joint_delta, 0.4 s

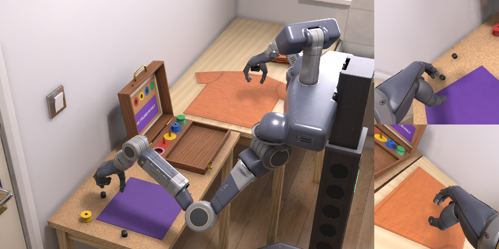R joints 96 54 -41 106 68 -104 -15, 337 -487 914, 0 0 -100, 100 0 0, 40, tips 15 19 124, 24 74 125, 6 75 125, -10 40 66, -22 39 60. L joints 44 54 -48 81 35 -80 10, 609 303 825, 0 0 -100, -100 0 0, 58, tips 15 -10 125, 24 -83 125, 6 -83 126, -10 -41 66, -21 -40 59. Torso joints 454. Base. Camera -210 1527 2030, 33 -77 -55, -92 -40 0

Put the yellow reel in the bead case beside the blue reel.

R501498499500499501499501t500500500i500500500m500500500r500500500l500499500 L529556541327575573344501t500501500i500500500m500500500r500500499l500500500 T501
